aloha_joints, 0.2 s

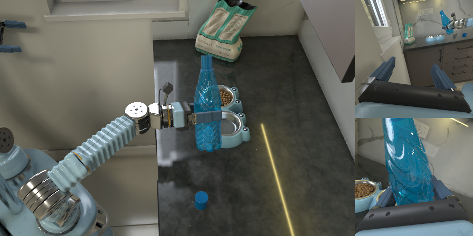R joints -13 -15 -14 107 64 -42 62, 497 -496 1021, 76 -66 0, -56 -64 52, 81. L joints 31 -26 -8 115 67 86 61, 346 294 972, 65 -75 -7, -73 -60 -32, 94. Torso joints 252. Camera -105 -872 1823, 49 42 -77, 66 -75 1
[0.547, -0.462, -0.144, 2.001, 1.174, 1.498, 1.059, 1.00, -0.230, -0.259, -0.244, 1.872, 1.110, -0.730, 1.087, 0.87, 0.252]

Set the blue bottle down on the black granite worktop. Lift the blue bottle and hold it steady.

[0.547, -0.462, -0.144, 2.001, 1.174, 1.499, 1.058, 1.00, -0.274, -0.237, -0.182, 1.860, 1.160, -0.818, 1.204, 0.76, 0.252]
